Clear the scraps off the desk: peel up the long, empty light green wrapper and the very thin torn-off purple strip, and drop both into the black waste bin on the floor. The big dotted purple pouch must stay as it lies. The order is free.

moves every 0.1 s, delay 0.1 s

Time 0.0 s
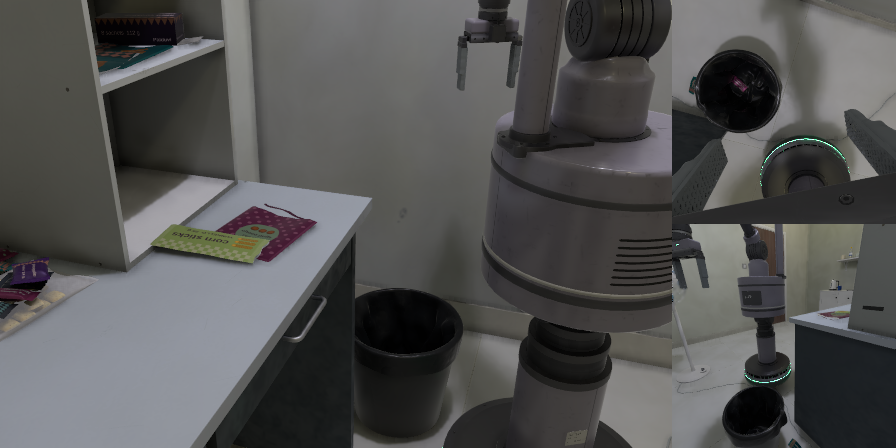C526 R586593624500600500598500518110e595475562

hold
R494500498
R486501495
R475502492499498500500
R464502488498495500460
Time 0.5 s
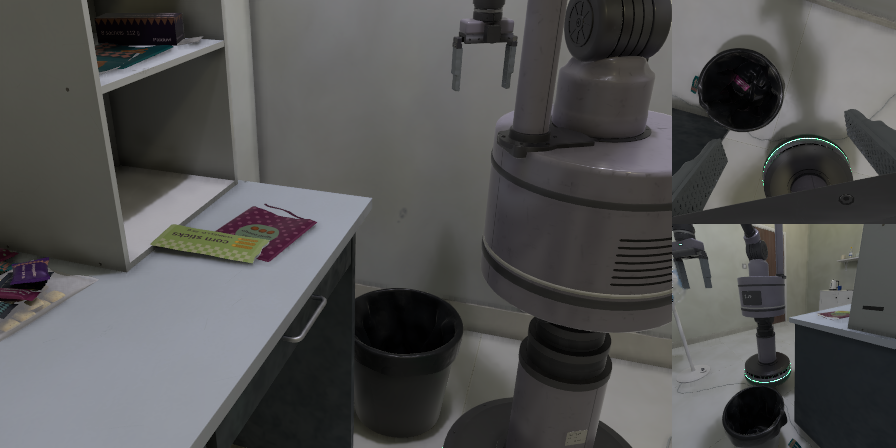C526 R580593622500600499598500519110e592475561

R457503484498494499460
R453504481498494499460
R452505479498493500500
R453505477498493501460
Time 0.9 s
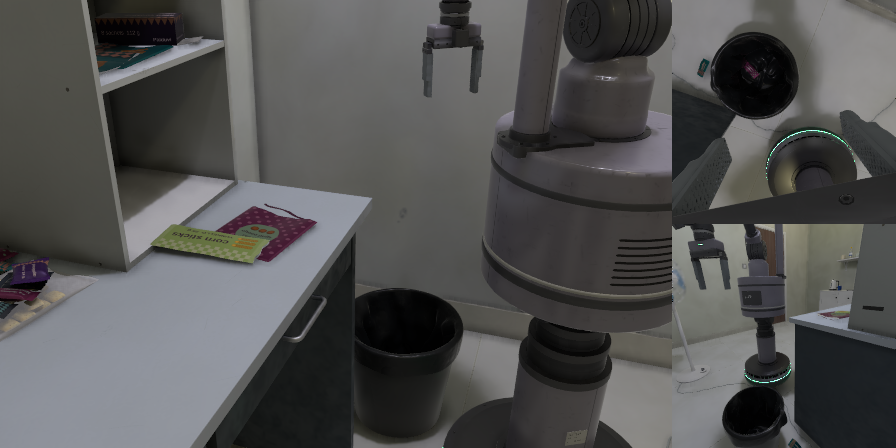C526 R560595614502600497596499529080e581476559

R453505476498494500460
R454506475499494500460
R455507473499494500460
R456507472499494500460
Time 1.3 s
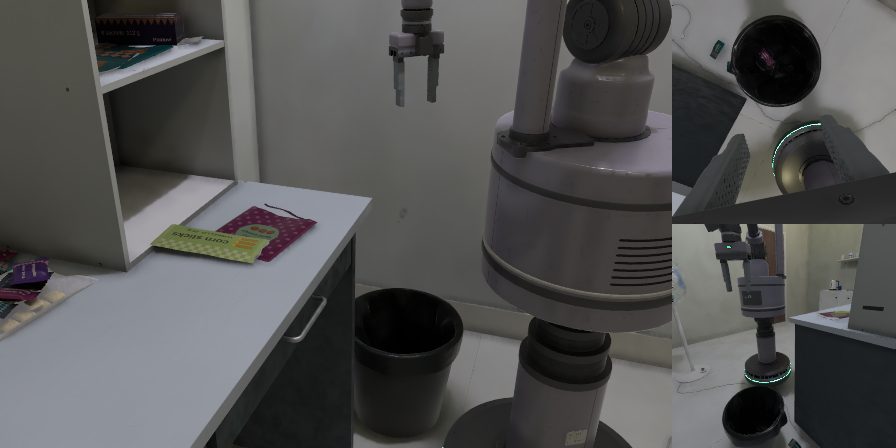C526 R542597604504600496593498537055e572477556

R456507471499495500475
R457507470499495500500
R459508469499495500500
R460508467499495500500
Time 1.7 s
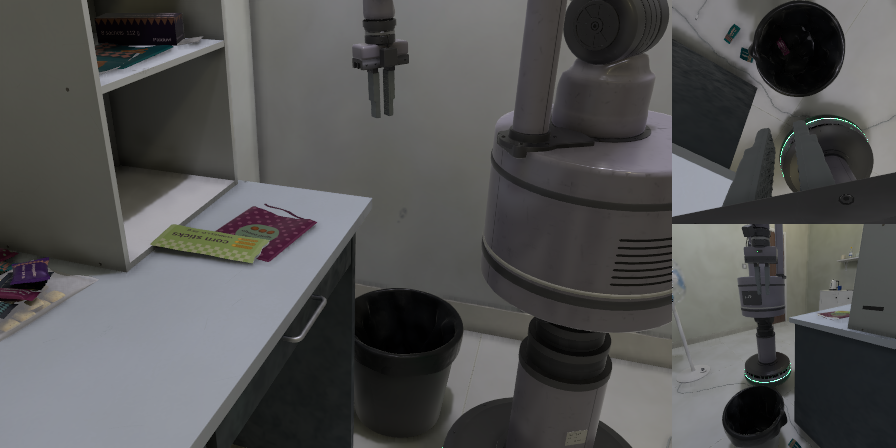C526 R520601589506600495589497545019e558481549

R460509467499495500500
R460509466500495500500
R460509466500495501500
R460509466500495502500
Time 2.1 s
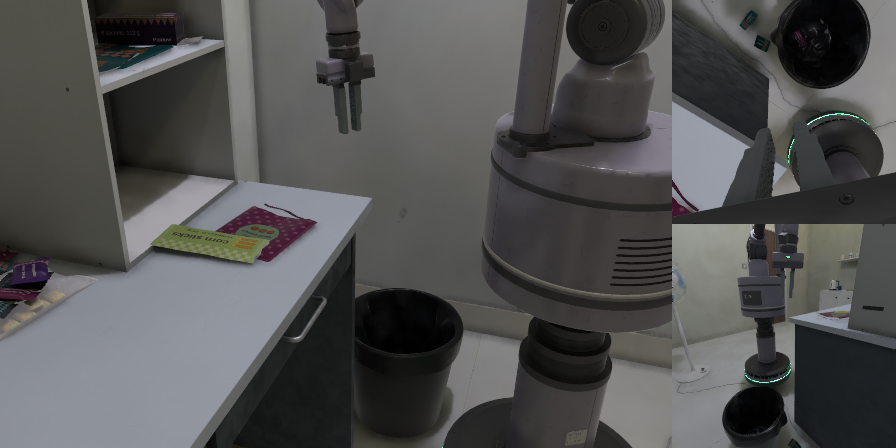C526 R505604576508600496586495551019e550484544

R460509467501495502500
R459509467501495502500
R459509466501495503500
R459509467501495504500
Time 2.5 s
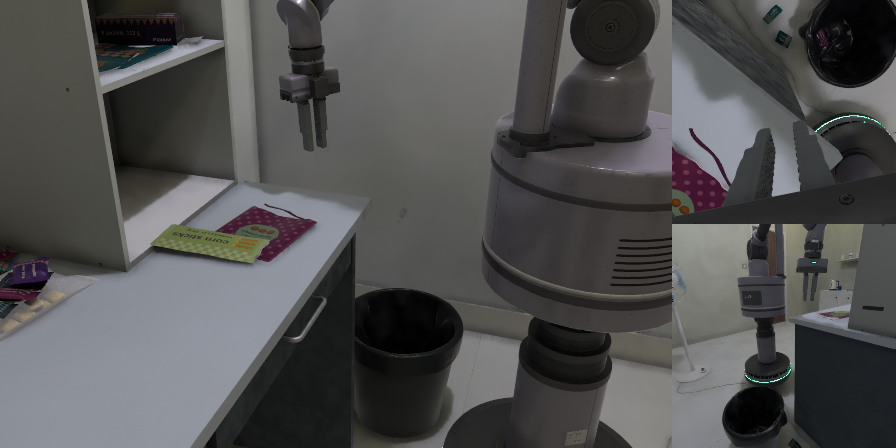C526 R485609559506600498581496558019e537492533

R461508468501496504500
R464508471500497504500
R471506477500498504500
R479504483
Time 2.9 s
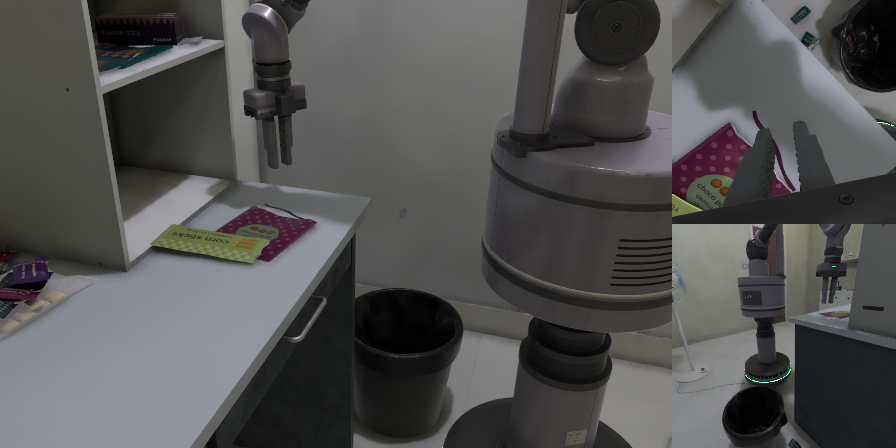C526 R471612548503600500578498562019e532497527

R487502490500501502500
R495502497500501502500
hold
hold
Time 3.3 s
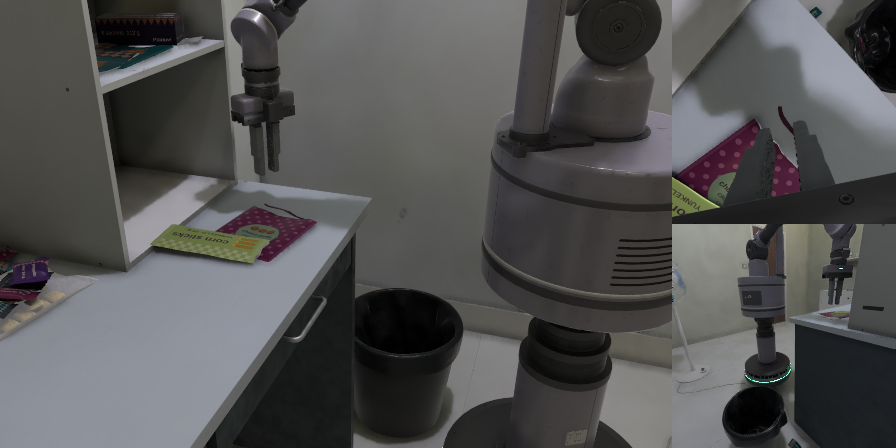C526 R466613544500600500579500562019e529500524

R500501500
R500508500
R499517500
R498526501
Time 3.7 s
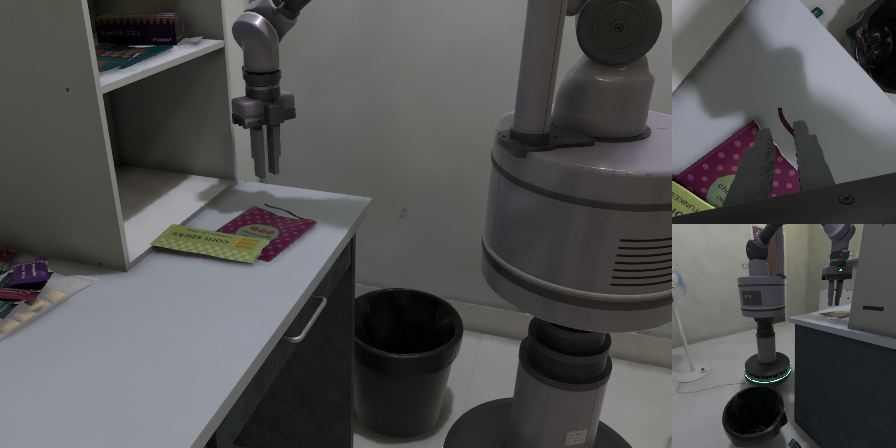C526 R466616544500600500579500562019e528502525

R499531500
R500527500
R499520500
R499515500
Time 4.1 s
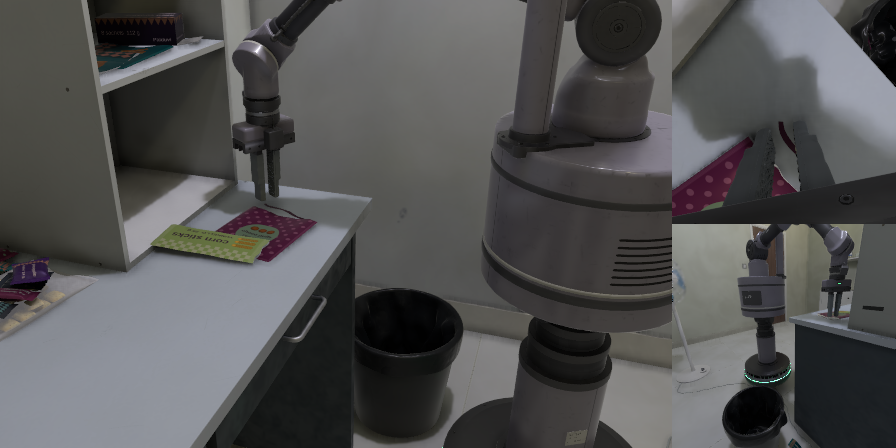C526 R466628544500600500579500562019e525511526

R499510500
R500505500
hold
hold
